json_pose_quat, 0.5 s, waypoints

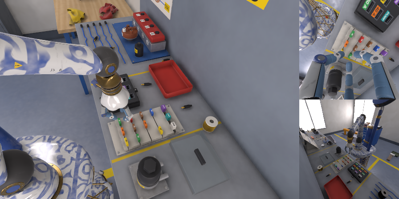R 355 174 151, 8 4 -100, 97 24 9, 28, tips 0 -22 146, 19 11 146, -19 11 146. Camera 384 -188 677, 13 62 -77, 99 -14 5
{"arm": {"position": [0.355, 0.174, 0.151], "rotation": [0.021, 0.616, 0.786, 0.042], "gripper": 0.028, "thumb": [0.000, -0.022, 0.146], "index": [0.019, 0.011, 0.146], "middle": [-0.019, 0.011, 0.146]}}

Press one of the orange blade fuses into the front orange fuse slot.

{"arm": {"position": [0.354, 0.174, 0.086], "rotation": [0.004, 0.613, 0.790, 0.000], "index": [0.019, 0.012, 0.147], "middle": [-0.019, 0.012, 0.146]}}
